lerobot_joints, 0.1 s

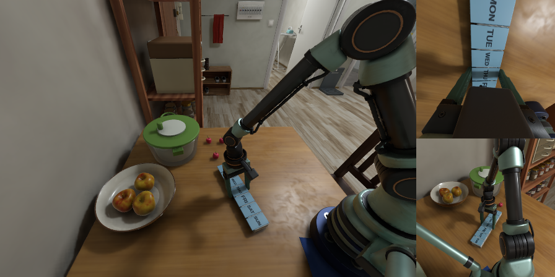R joints -31 33 117 41 40, 278 168 22, -17 -10 -98, -15 -98 13, 60. Camera 55 418 518, 68 -38 -63, -49 -87 0
{"j1.pos": -31.2, "j2.pos": 32.6, "j3.pos": 117.4, "j4.pos": 41.4, "j5.pos": 40.5, "grip.pos": 75}

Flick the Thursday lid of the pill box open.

{"j1.pos": -31.0, "j2.pos": 31.3, "j3.pos": 119.1, "j4.pos": 39.5, "j5.pos": 40.2, "grip.pos": 74}
